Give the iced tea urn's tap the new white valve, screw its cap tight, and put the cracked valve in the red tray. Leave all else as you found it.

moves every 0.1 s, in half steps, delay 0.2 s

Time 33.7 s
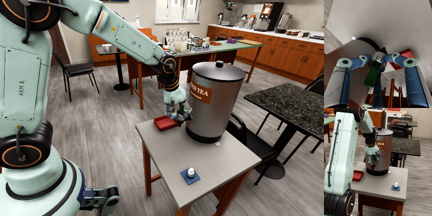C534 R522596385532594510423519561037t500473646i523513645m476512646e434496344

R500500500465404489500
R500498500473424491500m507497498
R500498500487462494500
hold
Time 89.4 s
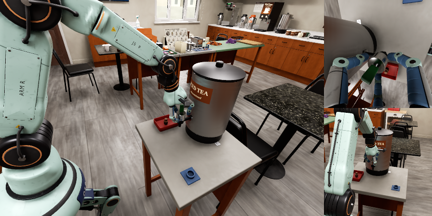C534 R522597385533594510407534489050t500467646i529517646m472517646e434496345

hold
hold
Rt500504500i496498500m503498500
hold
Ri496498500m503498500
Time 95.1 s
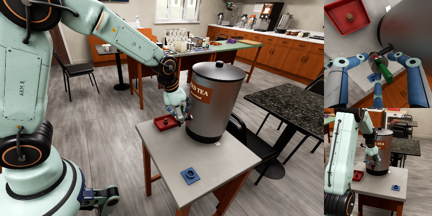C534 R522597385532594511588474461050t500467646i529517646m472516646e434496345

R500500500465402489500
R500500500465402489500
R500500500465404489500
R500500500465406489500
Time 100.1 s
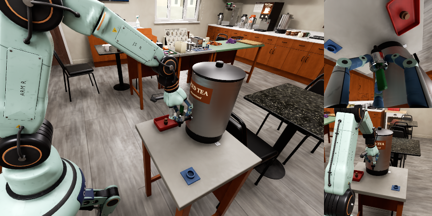C534 R522598385532594510563471572037t500474646i522514646m477515647e435496345

R500502500535598511500
R500502500537596510500
R500500500536594508500
R501500502535596511500
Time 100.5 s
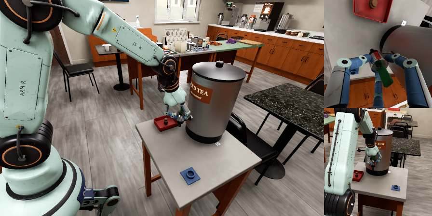C534 R522598385532594510595468502037t500473646i523515646m478514646e435496345

R501500502535596511500
R500498500537596510500
R498498501533590507500i489495495m506494498
R499500503522558505500
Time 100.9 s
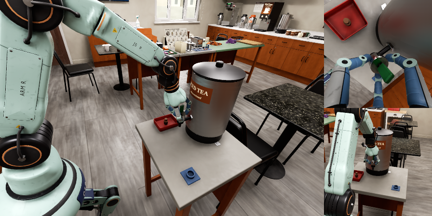C534 R522598385532594510566486427037t500473646i524515647m479513645e435496345

hold
R501502502
hold
Rt500504499i492496497m505496499
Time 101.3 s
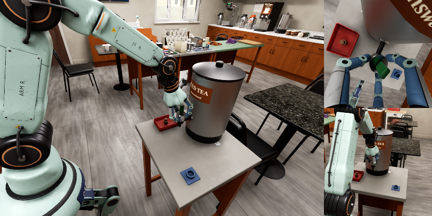C534 R522598384532594511537498407037t500473646i523515647m479514645e434496345

Rt500502500i497499499m502499500
Rt500499500i501501500m499501500
Rt500497500i503502500m497501500
Rt500495500i504502500m497502500
R500500500500500500500
R500500500m498501500
hold
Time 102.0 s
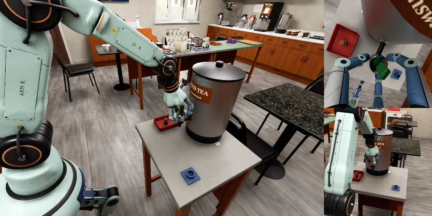C534 R522598385532594511537498407046t500468647i527517647m475516645e434496345

R500500500497492499500i501500500m498500501
R500500500487458499500t500499500m497500501
R502500499477422498500
R502502499473406496500
R502500499473400496500
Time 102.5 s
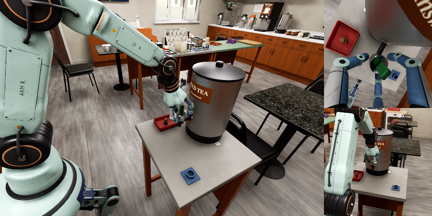C534 R522598385531594511550494413049t500467647i528517647m473516646e435496345

R502500499473398496500
R502500499476400496500
R502500499480400494500m499501501
R502500499481398493500
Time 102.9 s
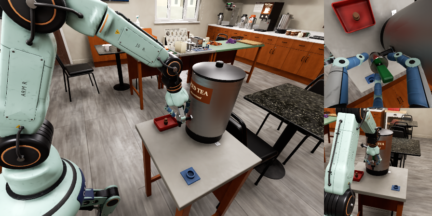C534 R522598385525596514594480471050t500466647i528517647m472516646e437497345

R502500499483398492500
R502500499485398491500
R502500499486398490500
R502502499486398490500
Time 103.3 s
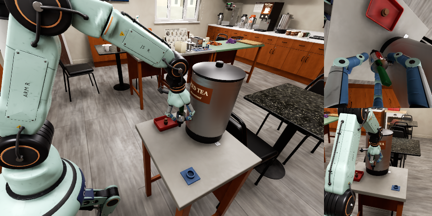C534 R522598385517597518585477546051t500466647i529517647m471517647e440498345

R502502499488398489500
R502500499492398488500
R502500499494396487500
R502500499496396486500
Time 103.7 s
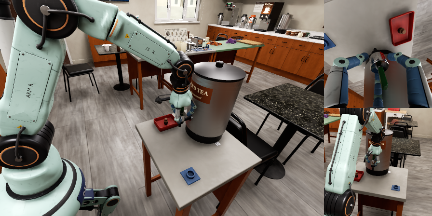C534 R522598385510597520527478594051t500466647i529517647m471517647e442500345

R502502499498398485500
R502502499498398485500
R502502499499396484500
R503500501502404485500
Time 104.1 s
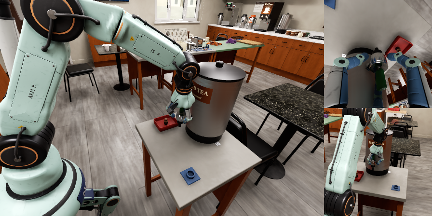C534 R523598385503597523452481586051t500466647i529517647m471517647e445501345

R500500500504440491500
hold
R500500500500496500500
hold
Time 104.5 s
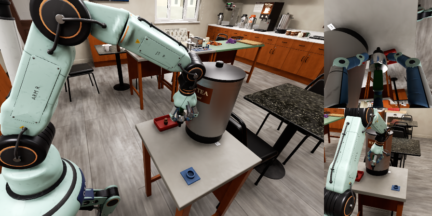C534 R523598385497597525409487539051t500466647i529517647m471517647e448503346

hold
Rt500505500i495497500m505497500
hold
Rt500505500i495497500m505497500
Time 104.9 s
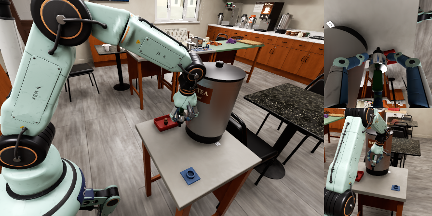C534 R523598385497597525408487537051t500467647i528517647m471517647e449503346

Rt500505500i495497500m501499500
Rt500505500i495497500
Rt500505500i499499500
Rt500509496i488492494m514492494
Rt500517492i478486487m524486488
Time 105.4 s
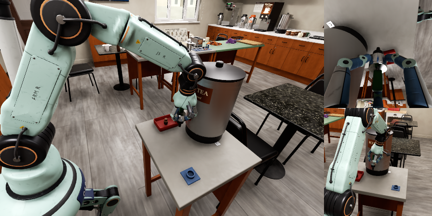C534 R523598384497597525408487538040t500474647i523514648m474515647e449503346

R500500500500506500500t500519491i475485486m526485486
R500498500502530499500t500518492i476486487m525486487
R497498499502556499500t500518492i476486487
R497498499502568499500t500519491i473485485m526484486
R498498501502570499500t500520490i473485484m527483485
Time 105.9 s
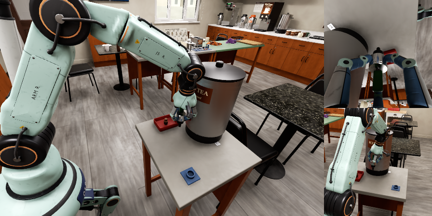C534 R523598385499597526412487546036t500475646i522513646m476515646e447502345

R498496501502572499500i472485484
R498496501503572501500t500521490i471485483m527483484
R498496501503570501500t500522489i469484481m529481482
R499496503502570499500t500524488i468484480m530481481
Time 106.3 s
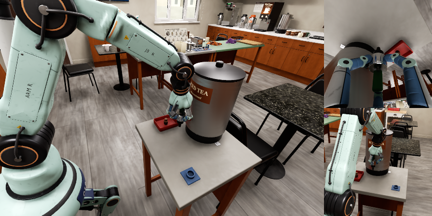C534 R522598385512597522446488584036t500475646i522513646m477515646e442499345

R499496503502570499500i467483479m530480480
R499496503502570499500t500525487i466484479m530480480
R499496503502572499500m530479480
R499496503502572499500
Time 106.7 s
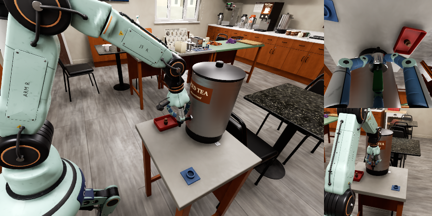C534 R522598385522597513496487599035t500475646i523512646m478515646e438498345

R500496504502572499500i465487479m528477480
R499498506502572499500i463490479m526475481
R499498506502572499500i461493479m523473481
R500498504502568499500
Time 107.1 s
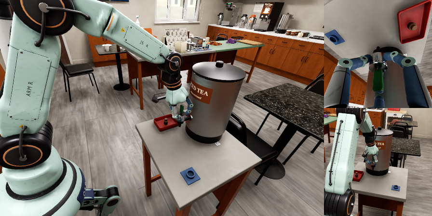C534 R522598385525597500546488588035t500475646i525507646m482518646e439498348

R500498504502546499500i460497480m521469481
Ri460499480m520466480
Rt501525487i463503481m521464479
Rt501525487i463504482m520463479
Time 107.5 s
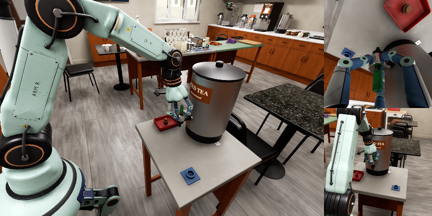C534 R522598385523597489579488560034t500475646i523503645m482521646e441500351

R503496498502506499500t501525487i462505482m520462478
R503496498502528499500t501525487i462506482m519461478
R503498498501546497500t501525487i462507482m519460478
R503498498501534497500t501525487i462509482m518458477
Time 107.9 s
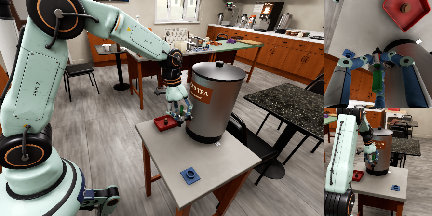C534 R522598385522597489580489559034t500475646i522503645m482521646e442500351

R504498495501516497500t501526487
Rt501525487m517457477
Rt501525487
Rt501520491i469503486m520467481
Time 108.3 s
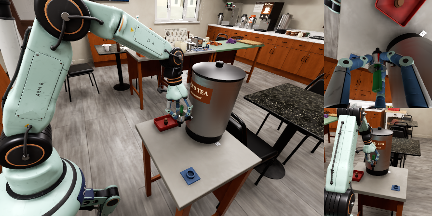C534 R522598386520597484590488542034t500475646i522501644m484523646e443502353

Rt500507497i491499497m507491496
Rt500499500i501501500m499501500
Rt500497500i503502500m496502500
Rt500496500i503504500m494502500
Rt500489500i510511501m488503500
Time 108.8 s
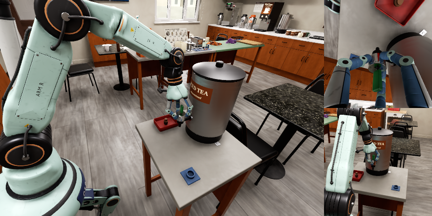C534 R522598385520597484590488541036t500474646i524500644m485524645e443502353

Rt500489500i509517501m488497501
Rt500494500i507517501m490495501
Ri500509501m494494501
Rt500502500m497496500
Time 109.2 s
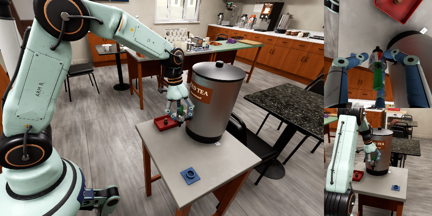C534 R523598385521597484591487540054t500464646i532509645m474525646e443502353

Ri497500501
hold
R498496501
R498478501
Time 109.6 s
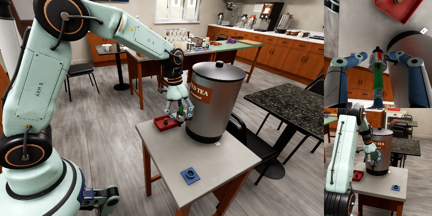C534 R522598385521597484591487540057t500464646i532518647m469519646e443502353

R497454499
R492432495
R485420491503498501500
R469426482504488500500
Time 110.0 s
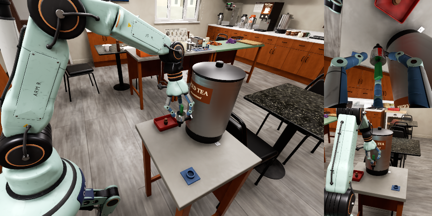C534 R522591385521597484591487540057t500464646i532518647m468519646e441500352

R456438476509476499500
R451454472511472498500
R452468474511470498500
R455474474510470496500
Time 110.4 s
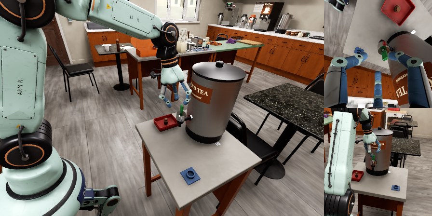C534 R515576381523597492585484550057t500464646i532518647m468519646e431494344

R454472472510470496500
R452472474508470495500
R456476476508472495500
R474486486505482497500
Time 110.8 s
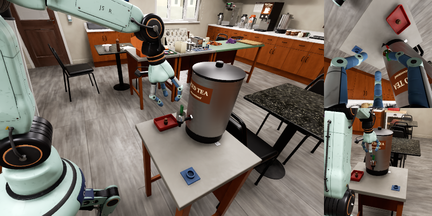C534 R505570376526596505571477566057t500464646i532518647m468519646e415490335

hold
R501500502501500502500
hold
hold
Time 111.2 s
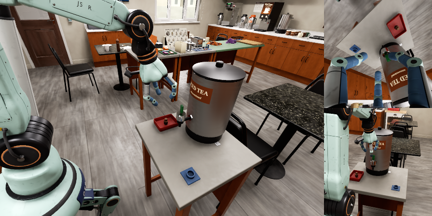C534 R500568373528595512563473573057t500464646i532518647m468519646e406489331

hold
hold
hold
hold
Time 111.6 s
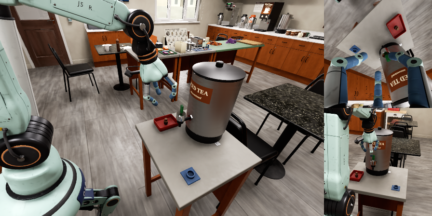C534 R500568373527595512564473572057t500464646i532518647m468519646e406489331

hold
hold
hold
hold
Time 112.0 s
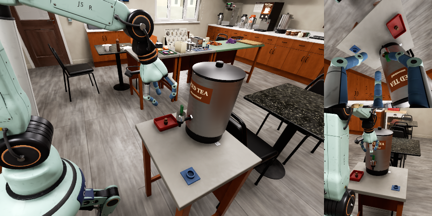C534 R500568373527595512564473572057t500464646i532518647m468519646e406489331

hold
hold
hold
hold
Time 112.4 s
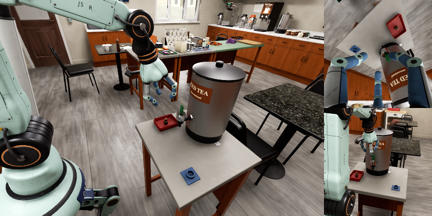C534 R500568373527595512564473572057t500464646i532518647m468519646e406489331

done
